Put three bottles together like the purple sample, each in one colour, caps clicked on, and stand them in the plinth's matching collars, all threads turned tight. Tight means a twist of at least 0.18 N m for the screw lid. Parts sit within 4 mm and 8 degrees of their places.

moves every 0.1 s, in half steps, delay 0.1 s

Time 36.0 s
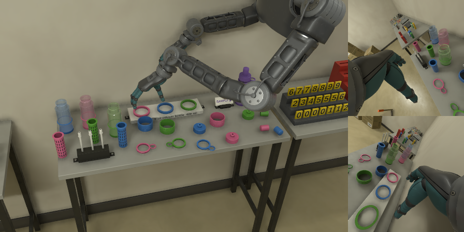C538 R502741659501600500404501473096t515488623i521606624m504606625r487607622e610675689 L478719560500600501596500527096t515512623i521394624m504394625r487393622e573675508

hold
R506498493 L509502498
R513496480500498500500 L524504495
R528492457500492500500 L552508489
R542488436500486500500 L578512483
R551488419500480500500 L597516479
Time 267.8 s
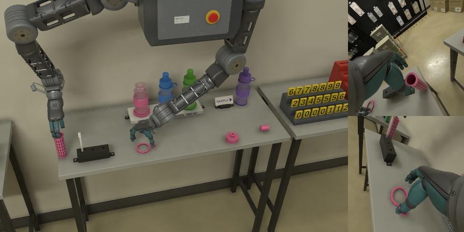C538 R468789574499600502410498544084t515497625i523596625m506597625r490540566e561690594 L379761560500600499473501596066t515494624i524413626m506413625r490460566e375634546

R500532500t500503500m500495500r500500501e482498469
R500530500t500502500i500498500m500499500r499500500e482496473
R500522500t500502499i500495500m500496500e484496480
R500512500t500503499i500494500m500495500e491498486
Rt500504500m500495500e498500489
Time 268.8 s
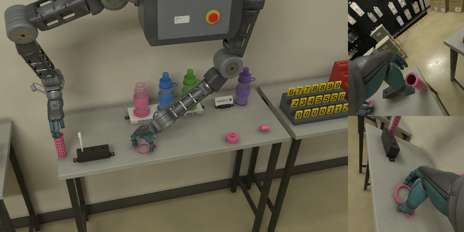C538 R468796574499600502410498544066t514501624i523581625m506584625r490540566e557689585 L379761560500600499473501596066t515494624i524413626m506413625r490460566e375634546

Rt501506500i500495500m500495500
Rt501502500i500495500m500495500
Ri501500500m500495500
Ri500501500m500495500
R504504501t501506501i500499500m500499500
Rt501511501i499496500m500498500r500500499
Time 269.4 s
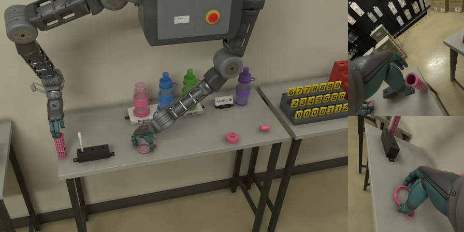C538 R468796574498600502410497544062t514501624i524578625m506577625r490540566e557689585 L379761560500600499473501596066t515494624i524413626m506413625r490460566e375634546

R504502501t501513501i500495500m500497499r500500497
R504490501
R503472503m500496499r500500497
R500444510502500500500i499495499m500495499r500500497
R497422522504502499500
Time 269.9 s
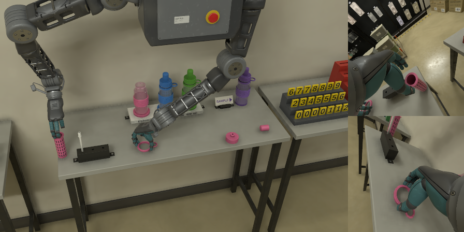C538 R468792575498600503410497544059t514503625i524577626m506578625r490540562e560690586 L379761560500600499473501596066t515494624i524413626m506413625r490460566e375634546

R496414536504502499500r500500497
R495414548505504497500
R494418560507506496500r500501497e528500531
R493422564507506496500e519500535
R493426568507506497500
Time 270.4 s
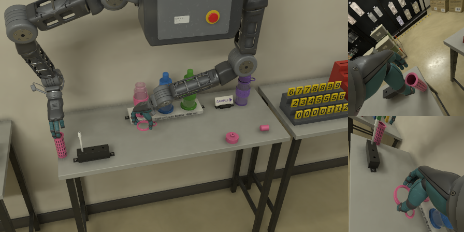C538 R467767589501600508412497548059t514503625i524577625m506578625r490541557e573691594 L379761560500600499473501596066t515494624i524413626m506413625r490460566e375634546

R492428570505506497500t500510500r499501499
R490430572502508499500
R489432575500510500500
R485438581495506503500e500494543
R485446585492500506500e502492556
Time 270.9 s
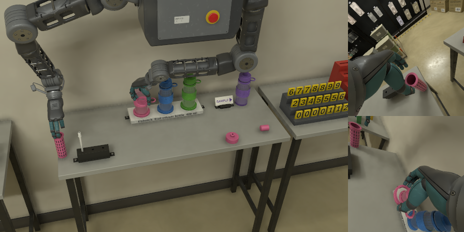C538 R465750606503600509415497553059t514503624i524577625m506578625r489542556e575690600 L379761559500600499473501596066t515494624i524413626m506413625r490460566e375634546

R489458594493490504500e507486569
R493474595493480503500e506480579
R493490595495474503500e505474583
R495506583498474501500e503474575
R498518553498484501500e500482545
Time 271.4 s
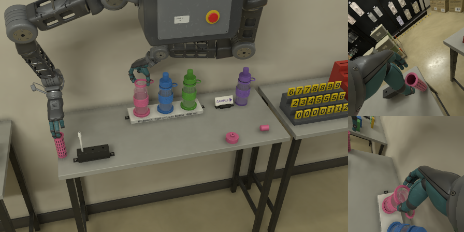C538 R462742631499600503408498540059t514503624i524577625m506578625r489542556e576686619 L379761560500600499473501596066t515494624i524413626m506413625r490460566e375634546

R499522522498494501500
R499516504
hold
R500500500
hold
hold
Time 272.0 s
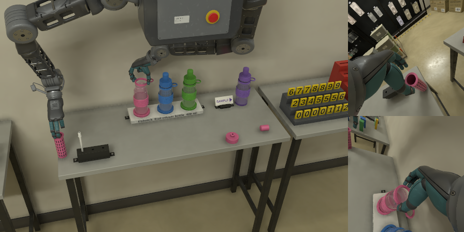C538 R461746636498600502406498535059t514503624i524577625m506578625r489542556e575684625 L379761560500600499473501596066t515494624i524413626m506413625r490460566e375634546

R498504500
R494506499
R492508498500502500500
R492508498
R496504499500502500500
hold
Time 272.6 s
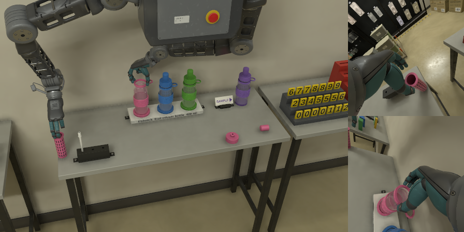C538 R460747636498600502407498536059t514503624i524577625m506578625r489542556e574684624 L379761560500600499473501596066t515494624i524413626m506413625r490460566e375634546

R500500500
hold
hold
R500502500
R500504502t499510500r500501499
R500506502
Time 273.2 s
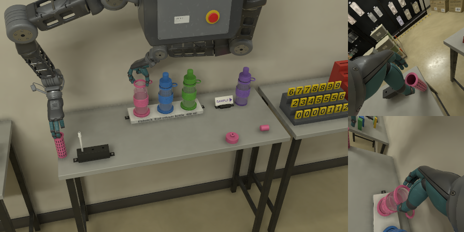C538 R460748636498600502407498536059t514503624i524577625m506578625r489542556e573684624 L379761560500600499473501596066t515494624i524413626m506413625r490460566e375634546

R500508500
R500510500
R500512500
R500508500
hold
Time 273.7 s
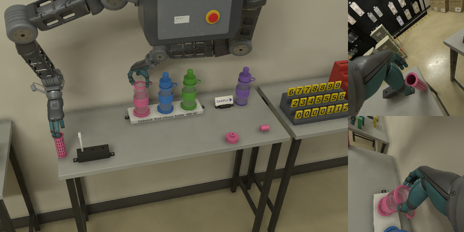C538 R460750636498600502407498536059t513503624i524577625m506578625r489543555e573684624 L379761560500600499473501596066t515494624i524413626m506413625r490460566e375634546

hold
R500512500t501512500 L500510500t500495500i500504500m500505500
R500524500t501513500m500494498 L500522500
R500526500i500494499 L502532500t500495500i500504500m500505500
R500522500t501510500i500496499m500495499 L500538500t500496500i500504500m500504500
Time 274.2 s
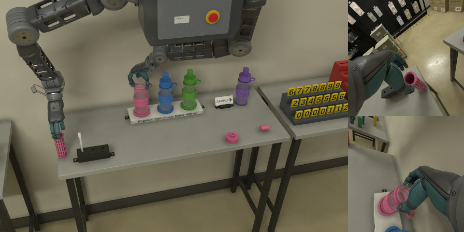C538 R460754636498600502407498536059t513503624i524577625m506578625r489543555e572685623 L379764559500600499473501596058t515490624i524416626m506417625r490460566e376636546

Rt500503500i500499500m500498500 L500534500t500496500i500502500m500502500
R500504500500502500500t500499500i500501500m500501500 L500524500i500504500m500504500
R500500500t500497500i500503500m500503500 L500512502t500496500i500505500m500505500
R500496498500500500500t500495500i499505500m500505500 L500504500500502498500t500496500i500505500m500505500
R500484500t501489500i499518500m500517500r500498504 Lt500496500i500506500m500505500
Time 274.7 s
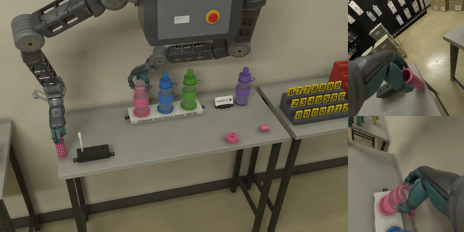C538 R460756636498600502407498537064t514501624i524579625m506580625r489543555e571685622 L379771560500600499473501596046t515484624i524423626m506423625r490460566e378643547

R504468499t501497500i500512500m500511500r501497506 L500500500500500500500t500496500i500506500m500505500
R523450491i500509500m500509500r501497507 Lt500496500i500506500m500505500
R546442480t501506500r500499506 Lt500496500i500506500m500505500
R571458467502502499500r500500504e576494493 Lt499500500i500502500m500501500
R590482457502504499500 Lt500495499i500502499m500501499
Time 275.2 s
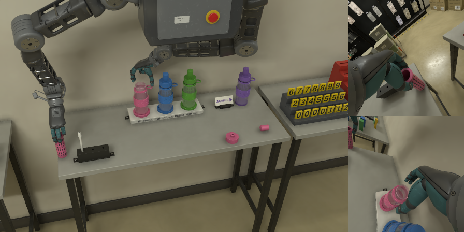C538 R467745633498600502407497537081t515498624i524594626m507594626r490540564e579685622 L379771560500600499473501596037t515481625i524430626m506429626r490460566e378643547

R600500451r500500501 Lt501490498i499504498m500503498r500500497
R601506453502500499500r500500501 L500498498t501487498i499506499m500505499
R600512457505496497500 L500484500t501489498i499506499m500505499r500500497
R600518457507492496500 L503468503500498500500i499507499m500506499r500500497
R600524459509488496500e582460484 L520450521500490500500m500506498
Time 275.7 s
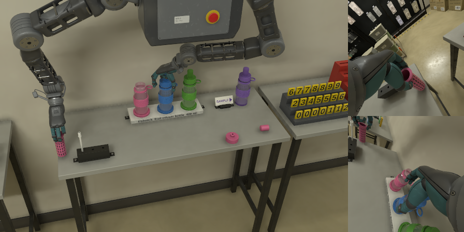C538 R494745621500600506407498537080t515499624i524594626m507595626r490540566e604680615 L379769560500600499473501596034t515479624i524430626m506429625r490460563e378642547

R601528462512484494500 L540438538500480500500r500500497
R602532466513480495500 L555438554500474498500
R601534464513476495500 L564444560500472498500r500499497
R600536468511474496500 L567448565500470498500
R598540467509472498500 L569450567500470498500
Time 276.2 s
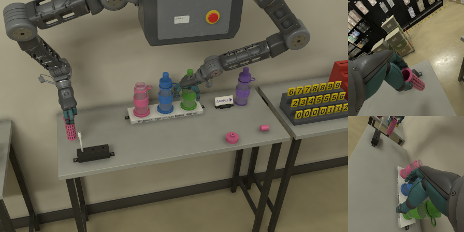C538 R524754611501598518401498517080t515499624i524594626m507595626r490540566e628665609 L394752574501600500451500587034t515479624i524430626m506429625r490459558e374632547

R598544467504472499500 L567450565500470500500r500499498
R598546467500472498500 L569452565500468500500
R595548469494470499500 L570452563500468500500
R594550468490470500500 L570450563500470500500
R593550470486470499500 L570448563498472500500
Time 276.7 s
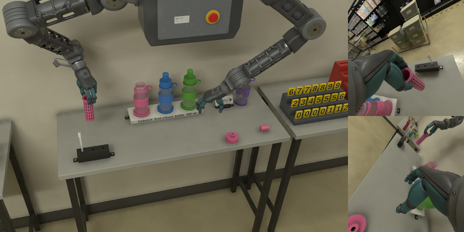C538 R550767602497599517401498488080t515499624i524594626m507595626r490540566e638654608 L413738592500600500428500569034t515479624i524430626m506429625r490458556e374632549

R590552467482470496500 L570450563498470501500
R584556472483470494500 L572452564498470501500
R578556475485474494500 L572452564498470500500
R555546482488482497500 L572456564498470500500
R530534486492488498500 L573458566500468500500
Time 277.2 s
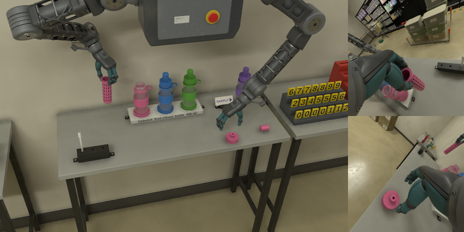C538 R571780594498600503406499466080t515499624i524594626m507595626r490540566e637653613 L430726608499600498413501549034t515479624i524430626m506429625r490458556e375637553

R512520494 L575462567500468500500
L575466567502468499500
L577472567502468499500
L577478567502466499500
L573490564502468500500
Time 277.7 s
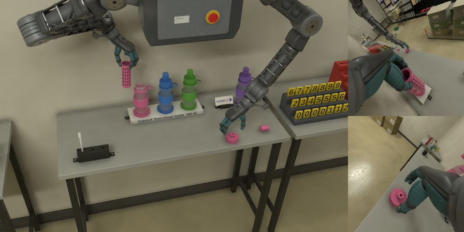C538 R574784593498600501407499462080t515499624i524594626m507595626r490540566e635655614 L453716628500600498402500518034t515479624i524430626m506429625r490458556e380650564

L563504556502474500500
L539516536502484499500
R500500500 L515522514502492499500e508510510
L504516501
hold
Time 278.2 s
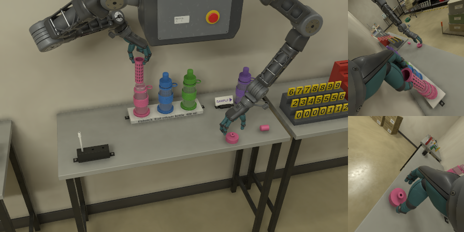C538 R574784593498600500407499462080t515499624i524594626m507595626r490540566e635655614 L462719636500600499400500504034t515479624i524430626m506429625r490458556e385656570

L500500500500500500500
hold
hold
L498504500501500496500
L496508499502500492500
L496510499502500492500
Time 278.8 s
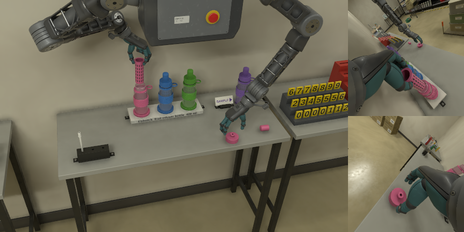C538 R574784593498600501407499462080t515499624i524594626m507595626r490540566e635655614 L462720636502600500400502504034t515479624i524430626m506429625r490458556e385656570

L500510500
L502510500
L502510500
L500512500
L500512500
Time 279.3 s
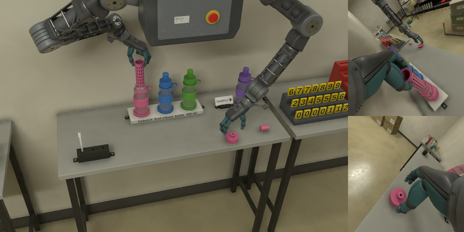C538 R574784593498600501407499462080t515499624i524594626m507595626r490540566e635655614 L462723636505600501400505504034t515479624i524430626m506429625r490458556e385657569

L500510500
L500508500
L498506500
hold
L500500500
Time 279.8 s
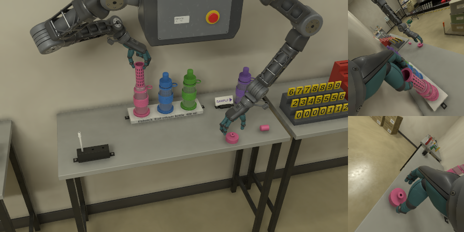C538 R574784593498600501407499462080t515499624i524594626m507595626r490540566e635655614 L462725636505600501400505504034t515479624i524430626m506429625r490458556e386658569

hold
L500502500t502485497i499508498m500507498r500499500
L500512500t503473492i499514496m499513495r500499501
L500524500t505463487i498520494m499518493
L502540500m499518493
L500556500t504462486i497521493m500519492
L500562498r500500499
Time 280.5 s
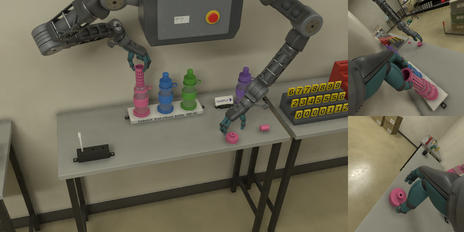C538 R574784593498600501407499462080t515499624i524594626m507595626r490540566e635655614 L462730636505600501400505504032t516478624i524431625m505430625r490457557e388660569

L500560500
L500552500
R500502500t500503500i500497500m500497500 L500540500
R500512500498500500500t500510501m500496500r500500499 L500528500
R500524500t500505500i500497500m500496500r500500501 L500518500t503471491i498515496m499515495
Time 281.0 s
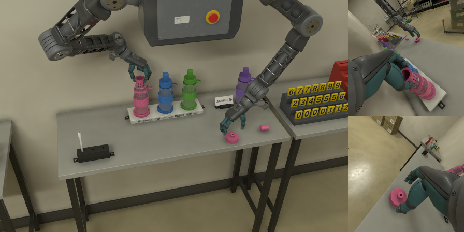C538 R574784593498600501407499462079t515500624i523594626m507594626r490540566e635656614 L462745636505600500400505504032t516478624i524431625m506430625r490457556e392665570

R500538500t500507500i500497500m500497499r500501500 L500512500t501490498i499505499m500505499
R499546498t501517499i500490500m500491499r500501498 L498510500t500501500i500499500m500499500
R498540500t500503500i500498500m500497500r500500499 L500508500t500503500i500497500m500497500
R500528500i500497500m500495501r500499501 L500508500t500505500i500496500m500496500
R502516500t500505499i500497500m500497500r500499501 Lt500515500i500484500m500484500r500502504
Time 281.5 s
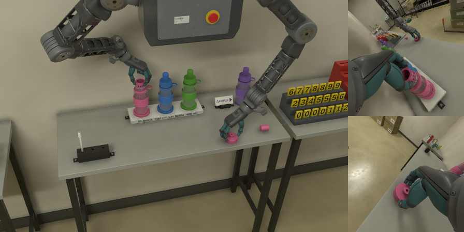C538 R573794593499600500408498462058t515513625i524586626m506586625r490541565e629664611 L462749636505600501400505504037t516480624i525428626m506428625r490457556e394666570

R500504500500502500500t501523496i499489499m500489498r500500498 Lt499517500i499486500m500481500r500501505
Rt503537491i499483498m499484496r500500497 Lt499512500i499491500m500482500r500500506
R502500500t503538489i499481497m499481495r500500497 L500502498t499502500m500488500r500501506
R500500500500498500500t503539488i499479497m500478495r500500497 L500484500t500497501m500502501
Ri498478497r500500497 L498468501500498502500t500505501i500492500m500498501r500501503
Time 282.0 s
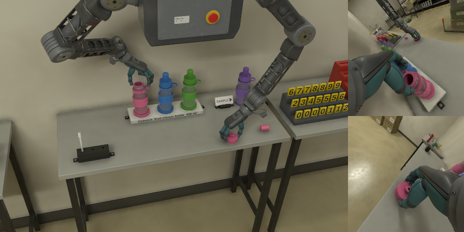C538 R574795593499600500407499463052t516516624i524583625m506584625r490540563e629664610 L462749636505600501400505504069t515495624i524414626m506407624r490458563e394667570

Ri498479497r500500497 L496462501496490501500t500512500i500486500m500493501
Rr500501497 L494464501490482500500m500492500
L492474500486474499500
R502498500 L492486500484470498500
R500484500r500501498 L492492500482468498500
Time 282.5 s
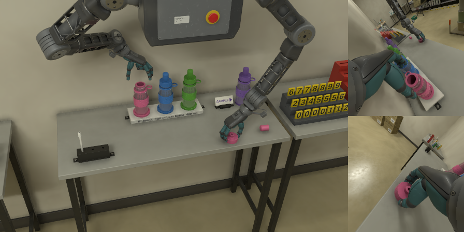C538 R573795593499600500407498462052t516516624i524582625m507583625r490541558e629664610 L461741636505600495400504491090t515506624i524400626m506401626r490459566e390663568

R496468501500502500500 L489496502482468498500
R475450509502512500500 L490498500482468496500
R452436514506522501500r500501499 L490498498483468494500
R432432517508528502500 L490498500483468492500
R423434521508532502500 L488502499483468492500
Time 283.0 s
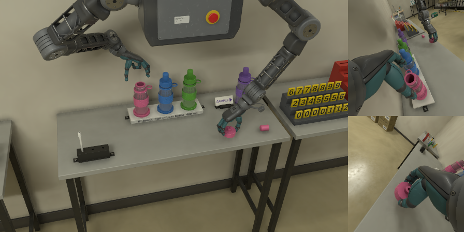C538 R568785595498600502405499470052t516516624i524582625m507583625r490542556e634658612 L458739635512597481408504461090t515506624i524400626m506401625r490459566e389662565

R419438522510534502500 L486502499483468492500
R417440522510534500500e501504476 L485502501484468490500
R415440523510532500500 L486504499484470488500
R414442527510532500500 L485504501485470486500
R415446523506530499500 L486506497483470484500
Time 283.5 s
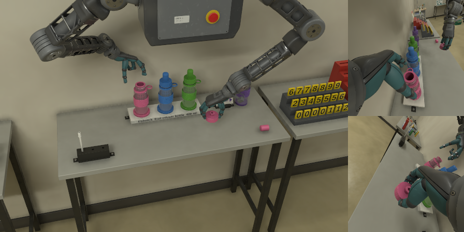C538 R546767601500599511400499501052t516516624i524582625m507583625r490543556e636657607 L455740635528592471424503435090t515506624i524400626m506401625r490459566e388660561

R414448527504526501500 L484508496483472484500
R412450533504520501500 L482510498484474482500
R410454533502516500500 L482512496484474480500
R409458537 L482514496485474478500
R409462539498502501500e442542538 L481516496485476476500
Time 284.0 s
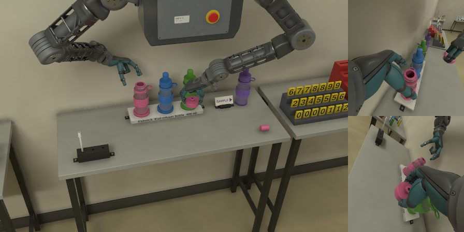C538 R522753609502599514403499524052t516516624i524582625m507583625r490543556e627667605 L452742634551580468444502417090t515506624i524400626m506401625r490459566e389661556

R411466541493496503500 L480518497487476475500
R408470542493488503500 L482518498487478475500
R408472542494480501500 L482522498487478475500
R408470542494476501500 L484526500488478473500
R410470543493472503500 L485530505490480471500
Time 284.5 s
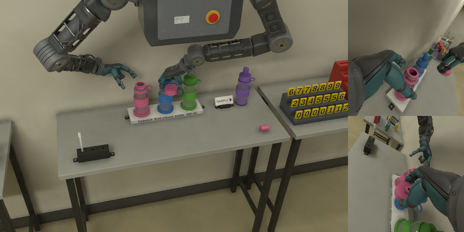C538 R497745620501599510401499517052t516516624i524582625m507583625r490543556e609676619 L448746633574561473465502406090t515506624i524400626m506401625r490459566e394667553

R410474543494468501500 L488536509490480471500
R408476542492466500500 L492546517490482471500
R409482541492466500500 L503554521492484472500
R417500540494468501500 L531548515495488478500
R429518533494472501500 L553538502496492489500
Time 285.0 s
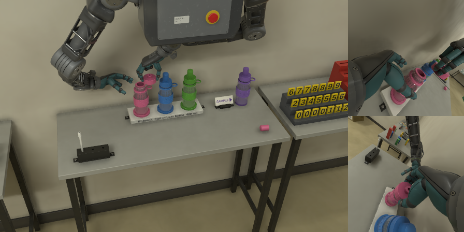C538 R472738631499600504401500487052t516516624i524582625m507583625r490543556e585673641 L446756637592535484482501402090t515506624i524400626m506401625r490459566e407678560

R455528518496482499500 L555530494
R480528508498492500500 L549522493t500495500i500504500m500505500
R496520501 L541514493
R500506500 L530510495t500495500m500505500
L515504497500502500500t500495500i500503500m500505500
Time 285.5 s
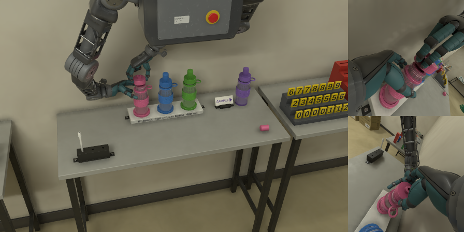C538 R462744636500600501404500472052t516516624i524582625m507583625r490543556e571671646 L460763637594530486486500401083t515502624i524404626m506405625r490459566e416683563

Lt500495500i500503500m500505500
Lt500495500i500503500m500505500
Lt500495500i500503500m500505500
L498500500500498500500t500495500i500503500m500505500
Lt500496500i500503500m500505500
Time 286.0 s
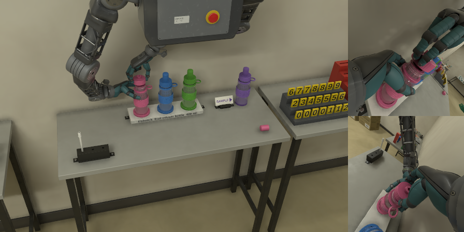C538 R462744636499600501404500472052t516516624i524582625m507583625r490543556e571671646 L462763636594530486485500401070t515495624i524408626m506412625r490459566e417683563

Lt500501500i500503500m500500499
Li500503500
Li500503500
Li500503500m500500501
Li500503500
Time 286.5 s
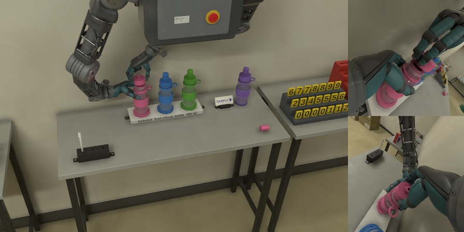C538 R462744636499600501404500472052t516516624i524582625m507583625r490543556e571671646 L461763636594530486486500401066t515495624i524413626m506413625r490459566e417683562

Li500504500
R500502500 Lt500494500i500502500m500503500
R502508500 Lt501477498i499509499m500511498r500500498
R504514499 Lt502463494i499516498m500517496r500500497
R504514499 Lt503460491i499520497m499519495
R502512499 Lt503458490i498522497m499521495r500500497
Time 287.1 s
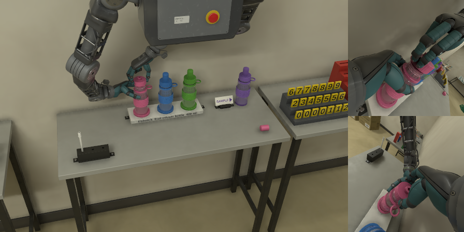C538 R462746636499600501404500472052t516516624i524582625m507583625r490543556e571671645 L461763636594530486486500401061t515491624i524416625m506415625r490459563e417683562

R500510500 Li498522497r500500497
R498512500 Lm500521495
R498512500 Lr500499497
R500512500
R500508500
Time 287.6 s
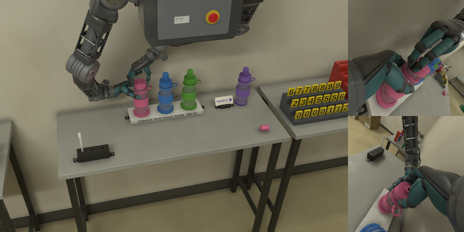C538 R462749636499600501404500472052t516516624i524582625m507583625r490543556e570672644 L461763636594530486486500401060t515491625i523416625m506416625r490459559e417683562

Lr500499498
hold
hold
Rt501533491i498483498m500483497e497486514
Rt501529493i498485498m500485497e488470532
Rt500525495i498487499m500487498e482460541
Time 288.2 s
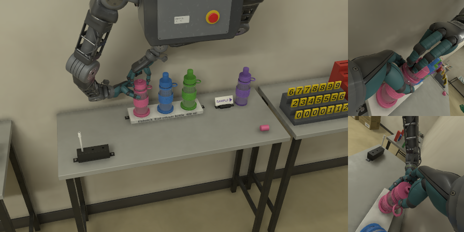C538 R462750636499600501404500472052t516516624i524583625m507583625r490543556e570671645 L461763636594530486486500401060t515491625i524416625m507416625r490458557e417683562

Rt500523495i498488499m500488498e480458541
R498500500t500521496i498489499e477456538
R499500498t500520496i499490499m500489498e473456535
Rt500519496e470454532
R500500498500502500500t501519497i499491499m500490498e474462525 L502500500
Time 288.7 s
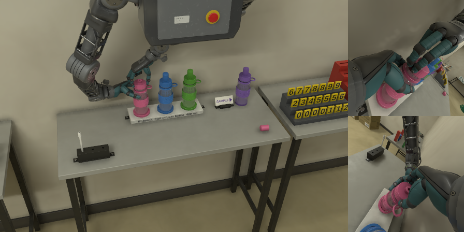C538 R462750636499600501404500472053t515515624i524583625m507583625r490543556e562657657 L461763636594530487486500401060t515491625i524416625m507416625r490458557e417683562

R500500498500508500500t501518497e494488507
R500500498498518500500m500491499
R501502496498536500500i499492500
R500502498500554500500
R500502498500568500500
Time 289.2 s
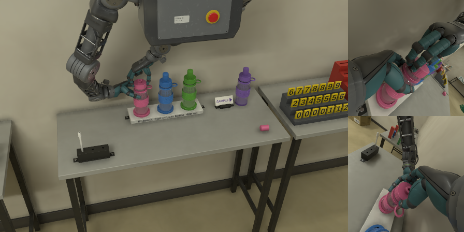C538 R462750636500600501400500492053t514514624i524582625m507583625r490543556e568665651 L461763636594530486486500401060t515491625i524416625m507416625r490458557e417683563

R500502500502574500500
R500502498502576500500e512568414
R500502498500576498500t503517497
R500502500500576498500
R500502498500576498500e467534431
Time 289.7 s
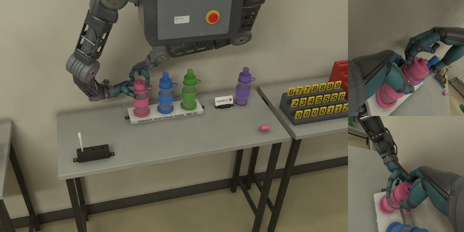C538 R462750635499600501414499551053t514515624i524583626m507583625r490543556e572680633 L462763636594530486486500401060t515491625i524416625m507416625r490458557e417683562

R500502498502576499500t502517498e455522445
R498500500502576499500
R498500500500576498500
R499500498499574498500e433504460
R499500498500570498500e432488493
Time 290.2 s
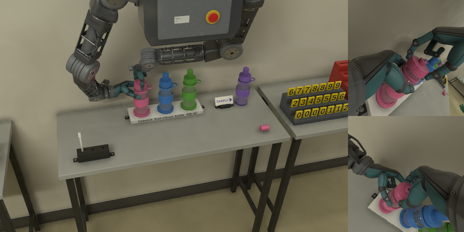C538 R461749635500600502469498595053t516515624i524583626m507583625r490543556e560686616 L462763636594530486486500401060t515491625i524416625m507416625r490458557e417683563

R498500500500560498500e437482508
R499500498500542500500e453484508
R500500498498524500500
R500500498499510498500
hold
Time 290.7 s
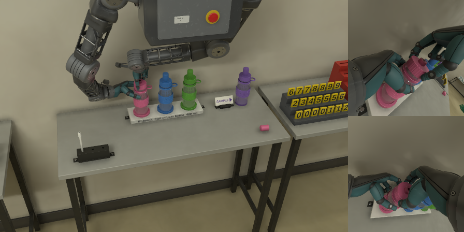C538 R461749635501600502516498599053t516515624i524583626m507583625r490543556e546683615 L462763636594530486486500401060t515491625i524416625m507416625r490458557e417683562

R500500500500500500500
R500500500
Rt500512499i499494500m500493499
Rt500503500i500498500m500498500
Rt500499500i500501500m500501500
Rt500497500i500503500m500503500
R500500500500498500500t500494500i500505500m500505500
